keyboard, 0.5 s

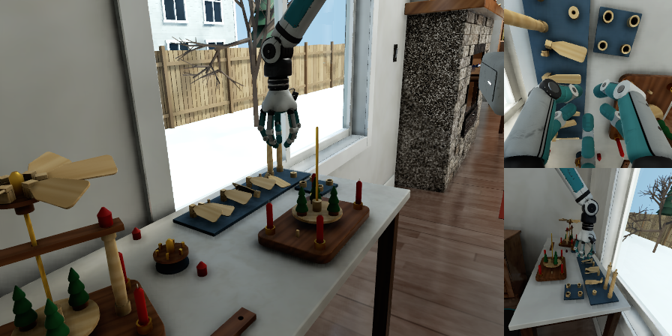R 69 252 1006, 1 100 0, 4 0 -100, 37, tips 0 -26 147, 25 -8 147, 16 21 146, -15 21 146, -25 -8 147. Base. Camera 423, -2 31 95, 100 5 0

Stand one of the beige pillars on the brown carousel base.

> a22 r37 w115 x1
